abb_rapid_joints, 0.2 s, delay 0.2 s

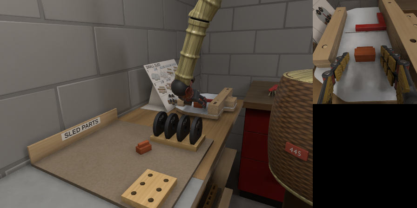R joints 58 43 51 69 -88 59 -20, 136 -614 59, -65 -57 -50, -65 76 0, 74. Torso joints 424. Base. Camera 707 321 390, -32 -90 -29, -94 34 -3
MoveAbsJ [57.9,42.7,51.3,68.5,-88.5,58.8,-20.0], vmax, fine, tool0;
g_MoveTo 73.9;
Set_torso [423.8];
Set_base [0.0,0.0,0.0];

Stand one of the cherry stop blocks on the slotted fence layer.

MoveAbsJ [57.9,42.6,51.3,68.6,-88.5,58.8,-20.1], vmax, fine, tool0;
g_MoveTo 33.8;
